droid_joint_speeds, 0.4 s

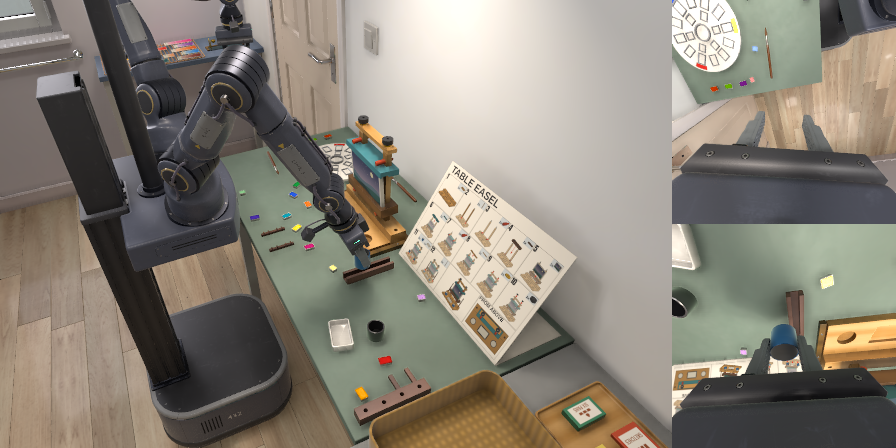R joints 47 25 6 117 -22 10 -23, 387 -438 93, 34 -2 -94, 4 100 -1, 37. L joints -54 -10 -57 109 -29 77 79, 334 334 330, 1 0 -100, -96 26 -1, 54. Torso joints 574. Base. Camera -22 -1257 911, 31 73 -62, 91 -41 -4

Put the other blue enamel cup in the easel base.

[-0.43, 0.26, 0.24, -0.13, -0.41, 0.22, -0.03, 0.71, 0.00, 0.00, 0.00, 0.00, 0.00, 0.00, 0.00, 0.51, 0.001, 0.000, 0.000, 0.000]
